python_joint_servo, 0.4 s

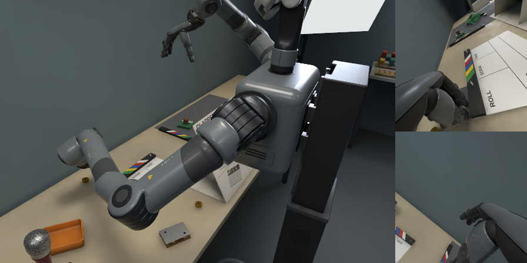R joints 78 71 -32 116 -100 103 -123, 458 -124 433, 0 0 -100, 100 0 0, 96, tips 17 -13 122, 29 106 123, 6 107 125, -18 107 121. L joints 30 48 -33 91 87 -66 -48, 567 193 22, -5 -5 -100, -28 96 -3, 2, tips 16 -37 124, 24 -56 125, 6 -54 124, -14 -43 56. Torso joints 682. Base. Camera -115 779 711, 41 -77 -49, -87 -49 4
right.servo_j([1.364, 1.248, -0.559, 2.018, -1.737, 1.799, -2.150])
right.gripper.move(0.096)
right.move_thumb(0.017, -0.013, 0.122)
right.move_index(0.029, 0.106, 0.123)
right.move_middle(0.006, 0.107, 0.125)
right.move_ring(-0.018, 0.107, 0.121)
left.servo_j([0.517, 0.845, -0.578, 1.589, 1.511, -1.157, -0.841])
left.gripper.move(0.002)
left.move_thumb(0.016, -0.037, 0.124)
left.move_index(0.024, -0.056, 0.125)
left.move_middle(0.006, -0.054, 0.124)
left.move_ring(-0.014, -0.043, 0.056)
torso.move(0.682)
base.move(0.000, 0.000, 0.000)

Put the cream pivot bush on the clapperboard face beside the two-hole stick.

left.servo_j([0.518, 0.845, -0.578, 1.588, 1.511, -1.157, -0.841])
left.gripper.move(0.007)
left.move_thumb(0.016, -0.033, 0.124)
left.move_index(0.024, -0.059, 0.125)
left.move_middle(0.006, -0.058, 0.125)
